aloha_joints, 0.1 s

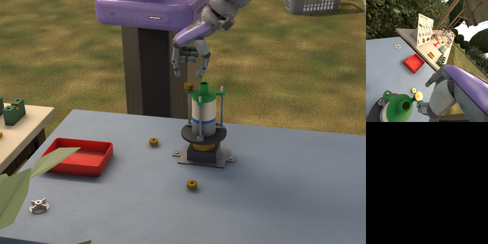R joints -46 93 169 -33 -111 115, 545 359 1029, 0 -1 -100, 24 -97 1, 19, tips 15 21 122, 16 74 122, 6 36 87, -8 31 79, -18 32 70. Torso joints 702. Base. Camera 1735 777 1561, -83 -30 -47, -33 94 -2
[-0.795, 1.615, 0.169, -0.580, -1.937, 2.001, 0.21, 0.015, 0.021, 0.122, 0.016, 0.074, 0.122, 0.006, 0.036, 0.087, -0.008, 0.031, 0.079, -0.018, 0.032, 0.070, 0.702, 0.000, 0.000, 0.000]

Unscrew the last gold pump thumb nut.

[-0.793, 1.606, 0.167, -0.571, -1.920, 2.009, 0.20, 0.016, 0.021, 0.122, 0.015, 0.074, 0.122, 0.006, 0.036, 0.087, -0.008, 0.031, 0.078, -0.018, 0.032, 0.071, 0.702, 0.000, 0.000, 0.000]
